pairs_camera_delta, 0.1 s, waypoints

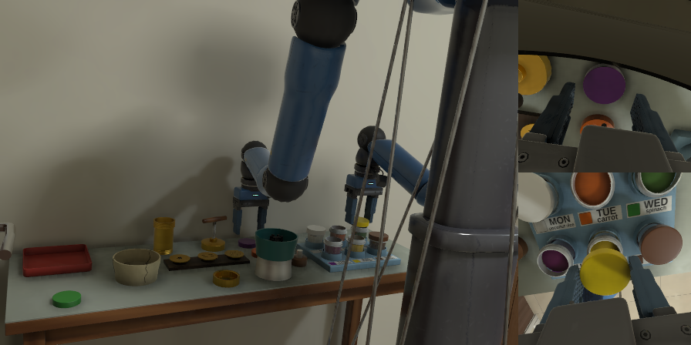R 279 128 1357, -11 97 22, 90 0 44, 54. L -30 165 1426, -8 98 19, 90 -1 44, 66. Base. Camera 488, 8 -98 -19

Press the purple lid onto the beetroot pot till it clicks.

R: position x=-1 y=+10 z=+2 grip=-9 | L: position x=-1 y=+10 z=+2 rotation rx=-0.2 ry=+0.1 rz=+0.2 | base forward=+0 left=+0 turn_left=+0.0
